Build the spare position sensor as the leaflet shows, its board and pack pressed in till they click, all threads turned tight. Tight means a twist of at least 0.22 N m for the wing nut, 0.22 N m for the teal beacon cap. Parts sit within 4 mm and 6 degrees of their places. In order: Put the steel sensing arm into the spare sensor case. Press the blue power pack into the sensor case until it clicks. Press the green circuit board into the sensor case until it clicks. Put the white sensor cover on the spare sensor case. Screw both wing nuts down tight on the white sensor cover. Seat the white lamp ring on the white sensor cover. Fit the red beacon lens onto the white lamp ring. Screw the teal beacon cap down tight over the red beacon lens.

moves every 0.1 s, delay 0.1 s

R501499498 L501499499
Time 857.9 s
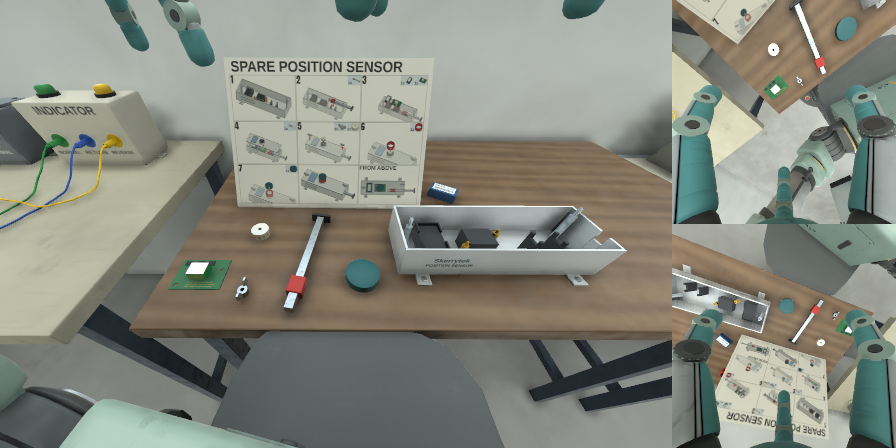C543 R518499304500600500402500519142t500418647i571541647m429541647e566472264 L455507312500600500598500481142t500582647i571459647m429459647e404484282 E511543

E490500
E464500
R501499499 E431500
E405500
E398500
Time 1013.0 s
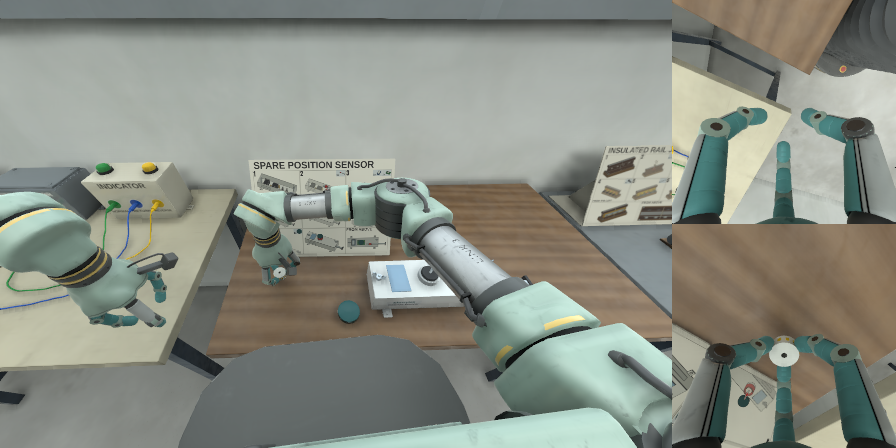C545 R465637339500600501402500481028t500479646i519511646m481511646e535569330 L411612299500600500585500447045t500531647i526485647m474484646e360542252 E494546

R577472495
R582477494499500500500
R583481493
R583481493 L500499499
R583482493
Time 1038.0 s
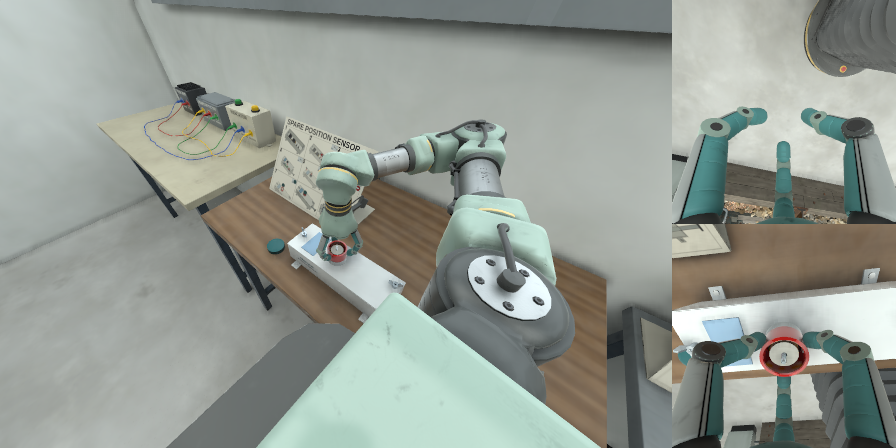C545 R503624348500600500524500403049t500469646i528516646m470517646e573557359 L389611225500600500599500514045t500531647i526485647m474484646e381542156 E454546

hold
R501500499
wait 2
Rt500505498i493497498m507497498
R501497499t500499500i500500501m501500500
R501487499t500498500i501501500m499501500
R500475500t500497500i502501500m498501500
R494461502500496500500t500497500i503502499m497502500
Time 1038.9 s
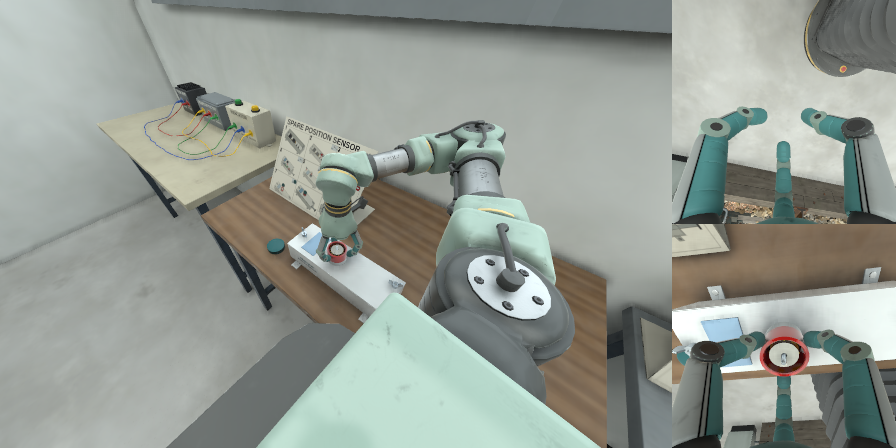C545 R503624348500600500524500403052t500467646i529517647m469518646e572557360 L389611225500600500599500514045t500531647i526485647m474484646e381542156 E454546

R487454505500490499500t500492500i507504500m493504500
R474459510500481500500t500484500i514508500m487508500
R462472516500471500500t500483500i514508500m487507500
R448491522500461500500
R438505526500454500500i505503500
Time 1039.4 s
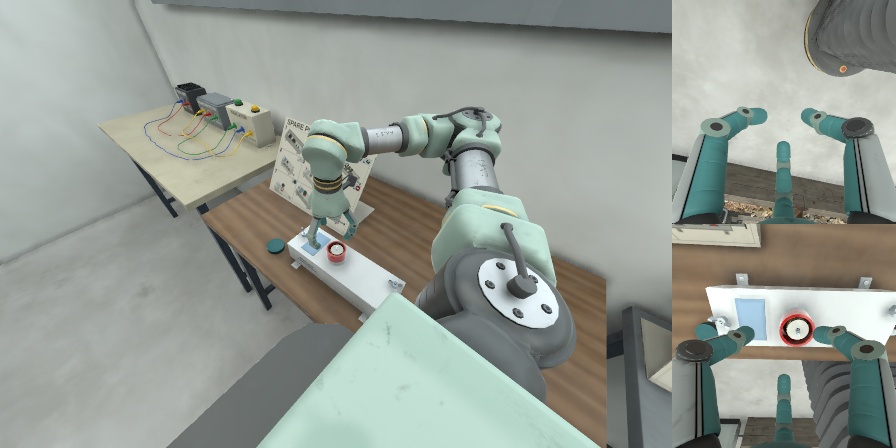C545 R496609352500600500541500409081t500451646i541524647m457525647e566551362 L389611225500600500599500514045t500531647i526485647m474484646e381542156 E454546

R432514529500449500500e432495512
R430518530500448500500e429496508
R431520530501448501500i501500500
R434524528501450501500
R444534524501457501500
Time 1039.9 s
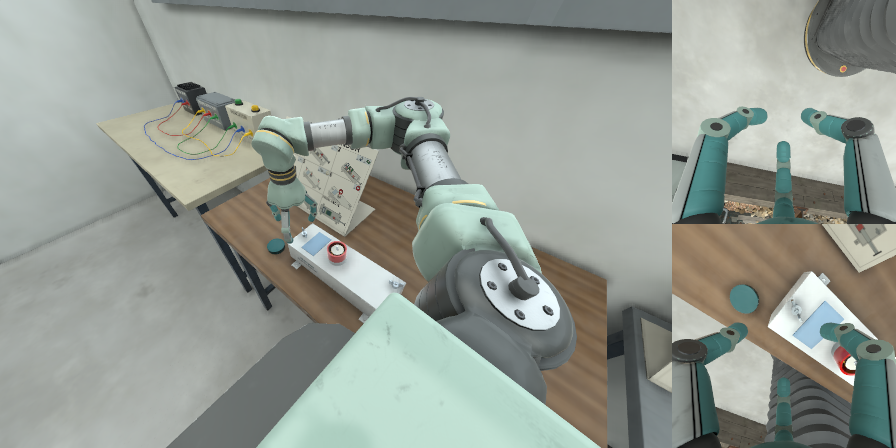C545 R470614363501600499589499454091t500446646i546527647m453527646e540549366 L389611225500600500599500514045t500531647i526485647m474484646e381542155 E454546

R458543518501467501500
R475546511501479501500
R488541506
R496527502500495501500
R500514500
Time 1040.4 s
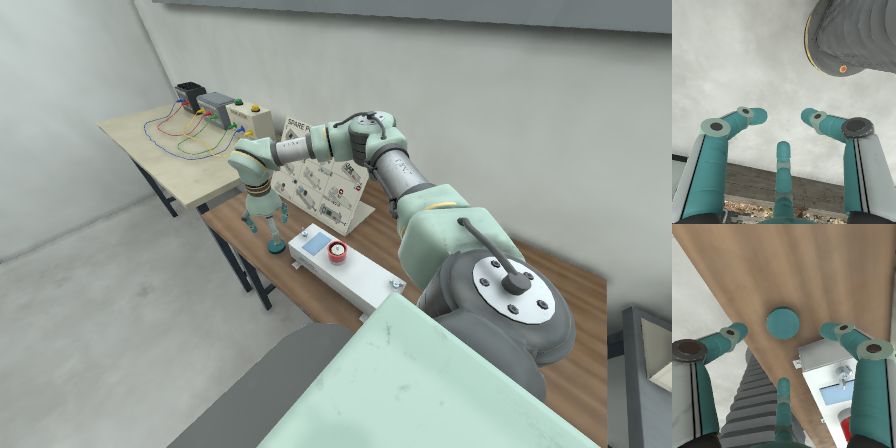C545 R453630370501600500600499497091t500446646i547527647m453527646e522555365 L390611225500600500599500514045t500531647i526485647m474484646e382542155 E454546

hold
hold
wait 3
R502499500
hold
hold
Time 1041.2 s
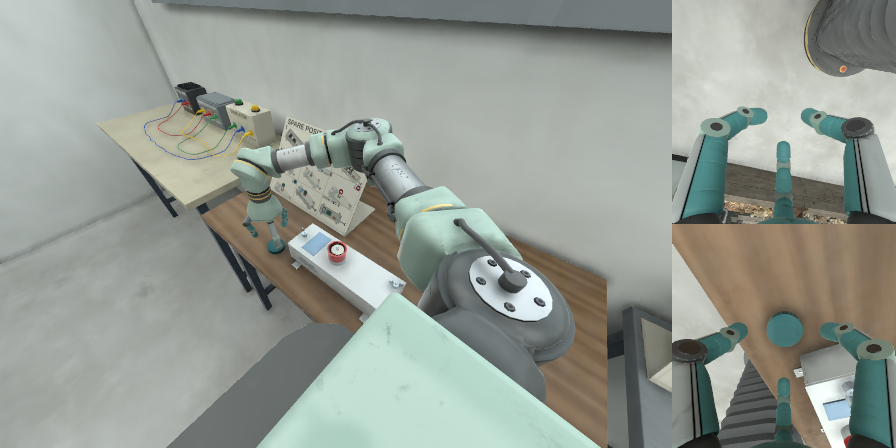C545 R453633370500600500600500498091t500446646i547527647m453527646e521558365 L390611225500600500599500514045t500531647i526485647m474484646e381542155 E454546

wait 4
R501506500t500505500i493496500m505498500
R501515501i491495500
R501526501t500505500i496498500m505498500
R501532502t500505500i496498500m504497500
R500531501t500505500m504497500
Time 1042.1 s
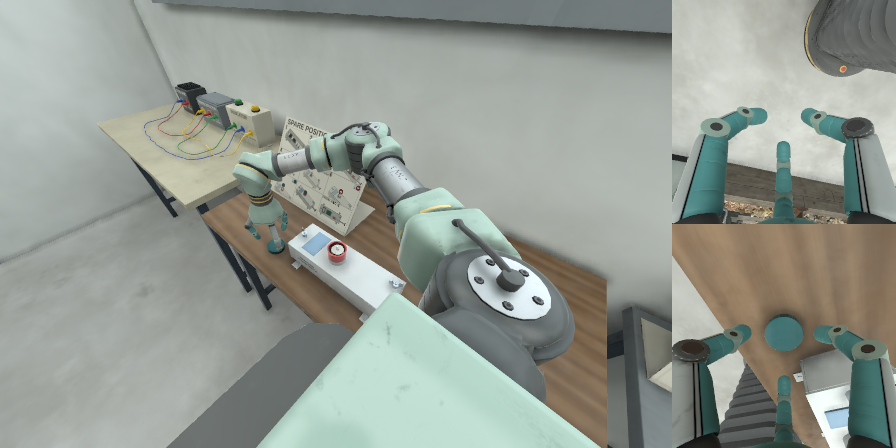C545 R453638371500600499600499498080t500451646i540523647m458525646e521560365 L390611225500600500599500514045t500531647i526485647m474484646e381542155 E454546

R501525500t500501500m502499500
R501515500t500506500i491495499m509495499
Rt500503500i496498500m504498500
Rt500510499i490494498m511494498
Rt500499500i504502500m497502500
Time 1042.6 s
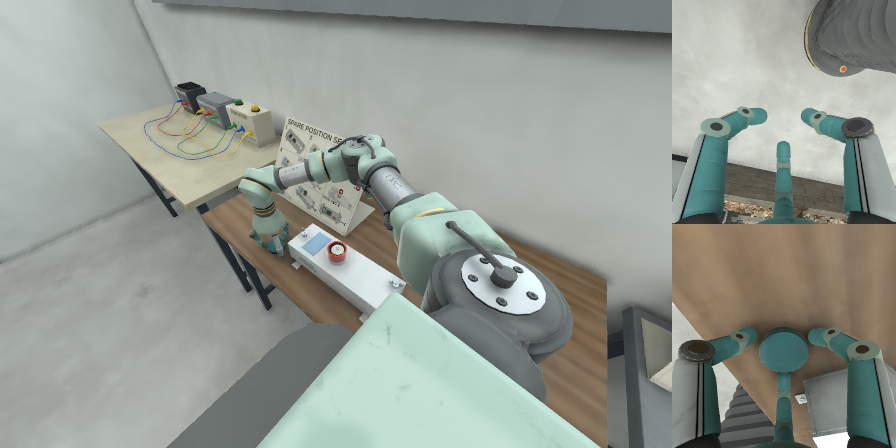C545 R453647371500600500600500498065t500458646i534520646m465520646e520566364 L390611225500600500599500514045t500531647i526485647m474484646e381542155 E454546

Rm496502501
Rt500495501m494503501
hold
Rt500509500i496498500m504498500
Rt500508500i494497500m506497500
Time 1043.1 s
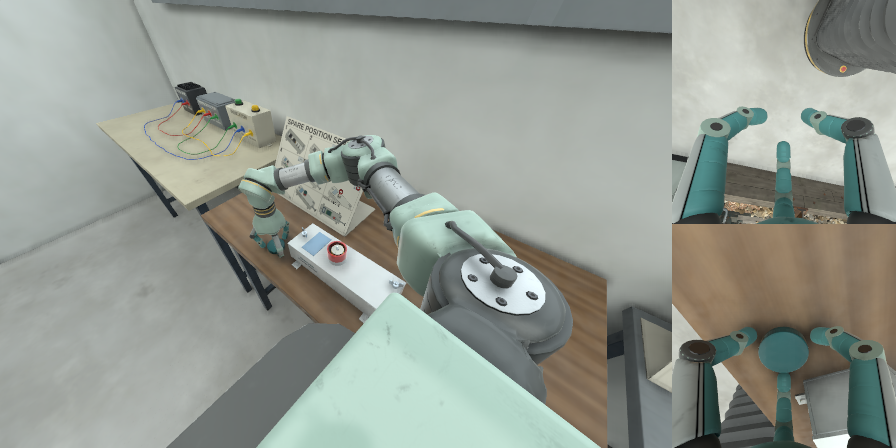C545 R453647371500600500600500498070t500457647i537521646m463521646e520566364 L390611225500600500599500514045t500531647i526485647m474484646e381542155 E454546

Rt500504499i494496499m507496499
Rt500509497i486492496m515492496
Rt500515495i480488493m520488493
Rt500515496
Rm518490494
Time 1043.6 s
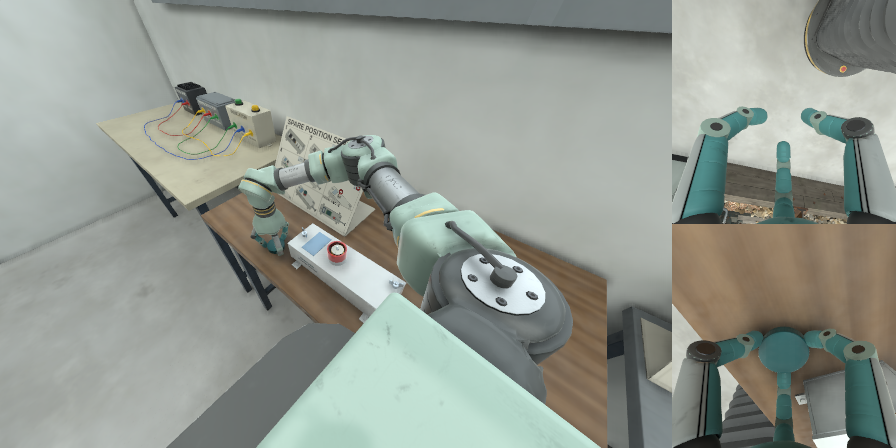C545 R453647371500600500600500498052t500466645i530517645m471517646e520566364 L390611225500600500599500514045t500531647i526485647m474484646e381542155 E454546

hold
hold
R501487499i482491494
R502473499
R504452498501497500500
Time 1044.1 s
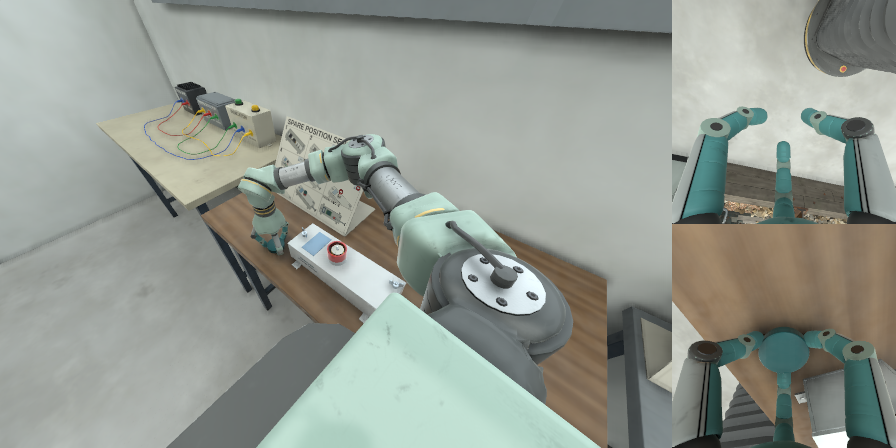C545 R453646371500600500600500498051t500466646i529516645m471517646e520566364 L390611225500600500599500514045t500531647i526485647m474484646e381542155 E454546

R508438496500491500500
R517436492500479500500
R528444488500466500500
R539459483500452500500
R547473479500442500500
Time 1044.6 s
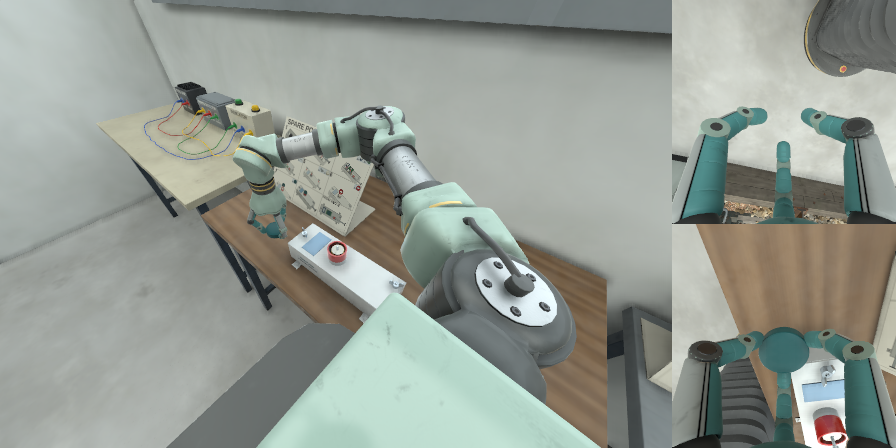C545 R458624369500600500597500523051t500466646i529517645m471517646e526552366 L390611225500600500599500514045t500531647i526485647m474484646e381542155 E454546

R551482477500435500500
R553486476500432500500
R554487475500431499500
R554487475500430499500
R554488475500430499500
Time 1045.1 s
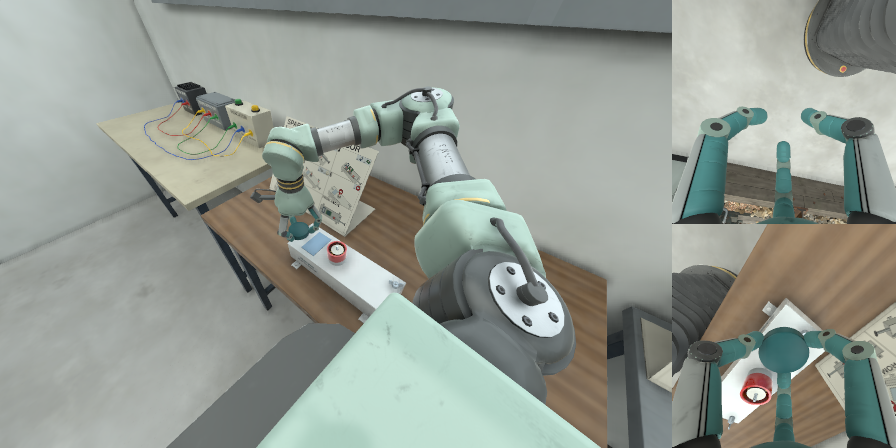C545 R478617359499600501541499591051t500466646i529517645m471517646e546544366 L389611225500600500599500514045t500531647i526485647m474484646e381542155 E454546

R553488475499431499500
R550490476499434499500
R546493478499440499500
R536500483500453499500
R525506488500467499500
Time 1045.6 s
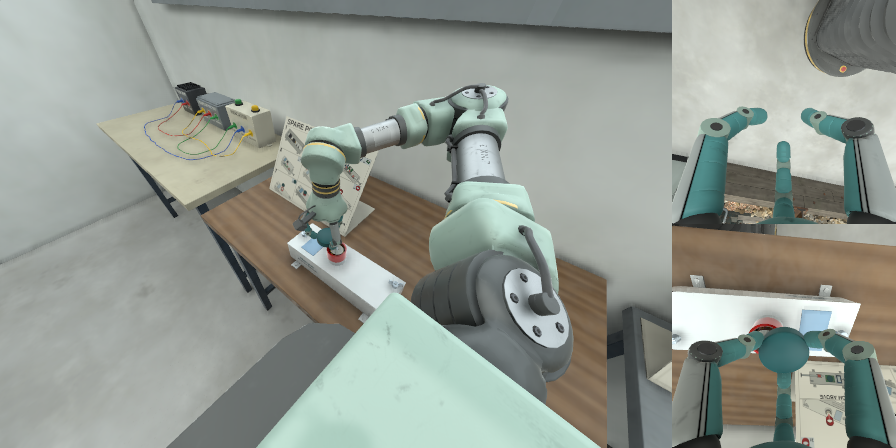C545 R498613350500600500453499588051t500466646i529517645m471517646e566542361 L389611225500600500599500514045t500531647i526485647m474484646e381542156 E454546

R514507493500481500500
hold
hold
hold
hold
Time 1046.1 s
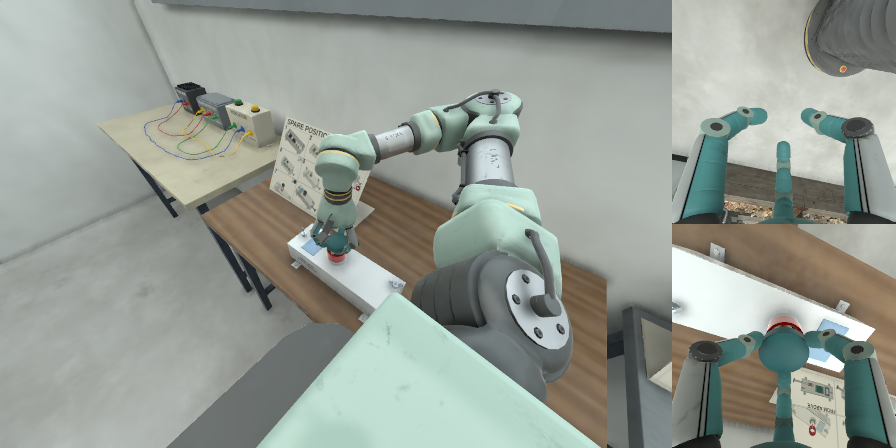C545 R503615348499600500434499575051t500466646i529517645m471517646e572544359 L389611225500600500599500514045t500531647i526485647m474484646e381542156 E454546

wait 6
R501500499
R501502499
R500504500
R500505500
R500506500
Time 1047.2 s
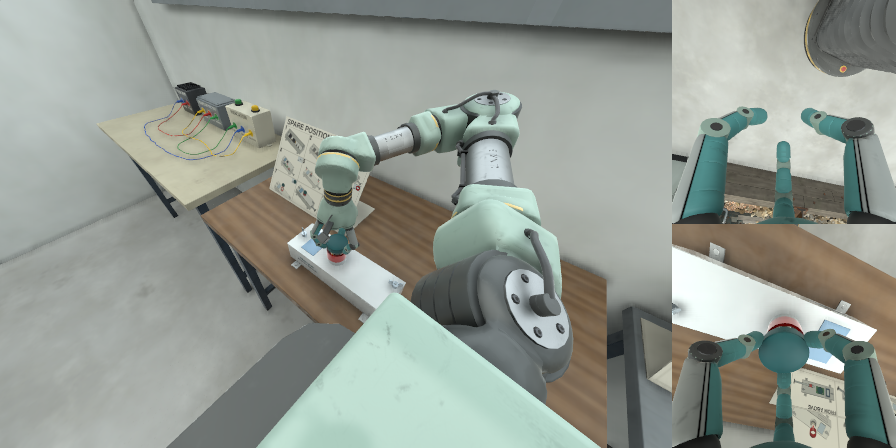C545 R503616348500600500434499576051t500466646i529517645m471517646e572544359 L389611225500600500599500514045t500531647i526485647m474484646e381542156 E454546

R501506499
R501506499
R501506499
R501505499
hold
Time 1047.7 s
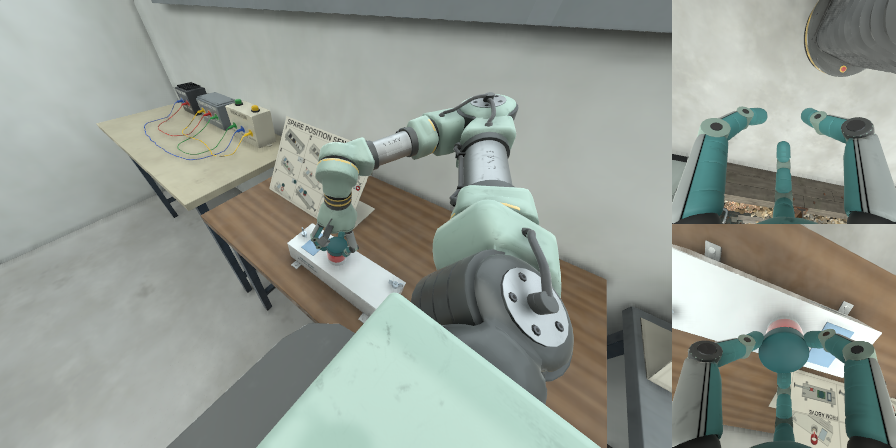C545 R503619348500600500435499576051t500466646i529517645m471517646e571545360 L389611225500600500599500514045t500531647i526485647m474484646e381542156 E454546

R501499499
hold
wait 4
R501499499500524500500
R501499499500549500500t500518494i476488490m524486489
R501500499499569500500t500519493i474487489m525485488
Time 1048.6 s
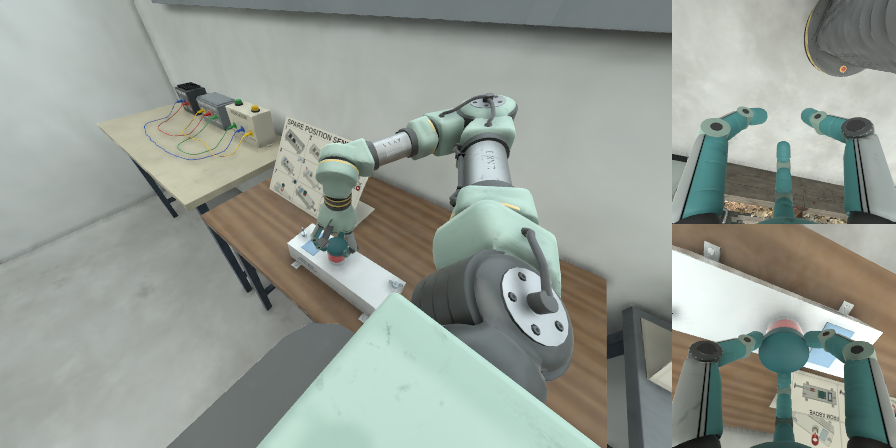C545 R503619348499600501438499579051t500466646i529516645m471517646e571545360 L389611225500600500599500514045t500531647i526485647m474484646e381542156 E454546

R501500499499576500500
R501500499500579500500t500519493i474487489m525484488
R501500499500579500500e499505501
R501500499500580500500
R501500499500580500500
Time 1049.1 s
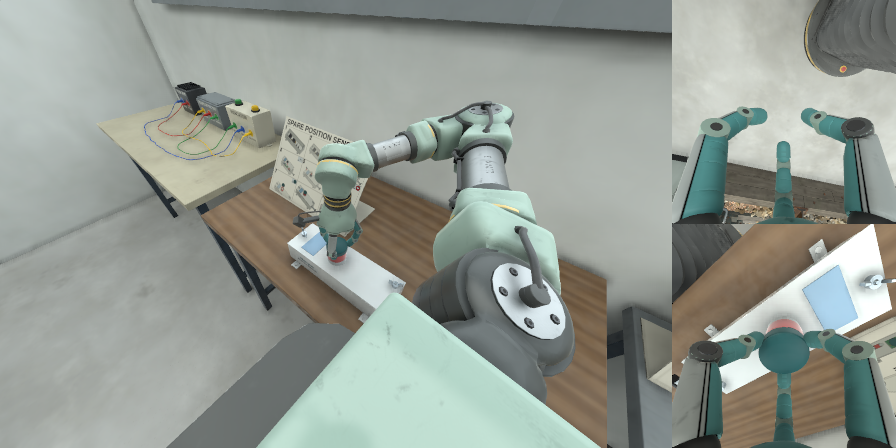C545 R503619348500600500534500594051t500467646i529516645m471517645e571549360 L389611225500600500599500514045t500531647i526485647m474484646e381542156 E454546

R501500499500580500500
R501499499500579500500
R501499499500579500500
R501499499500580501500e500506500
R501499499500580501500
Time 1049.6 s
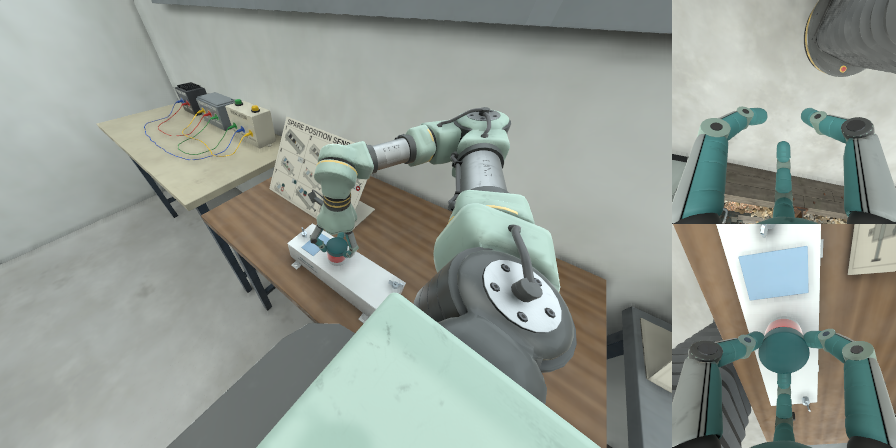C545 R503620348500600500599500512051t500467646i529516645m471517645e572552360 L389612225500600500599500514045t500531647i526485647m474484646e381542156 E454546

R501499499500580500500
R501499499500580500500
R501499499500580500500
R501499499500580500500e498506501
R501499499500580500500
